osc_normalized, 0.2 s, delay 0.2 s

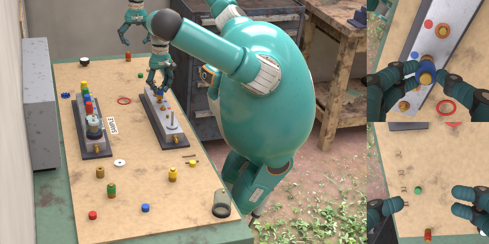R 420 -299 201, 1 0 -100, 98 18 1, 54, tips 0 -36 134, 12 34 134, -12 35 134. L 336 -61 118, 0 1 -100, 84 54 0, 18, tips 0 17 146, 12 -18 147, -12 -17 147. Base. Camera 444 1580 973, -11 -85 -52, -99 10 5

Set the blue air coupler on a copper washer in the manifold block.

[0.000, 0.000, 0.000, 0.000, 0.000, 0.000, 0.14, 0.000, 0.000, 0.000, 0.000, 0.000, 0.000, 0.000, 0.000, 0.000, -0.003, 0.000, -0.026, 0.000, 0.000, 0.000, 0.95, 0.000, 0.000, 0.000, 0.000, 0.000, 0.000, 0.000, 0.000, 0.000, 0.000, 0.000, 0.000]
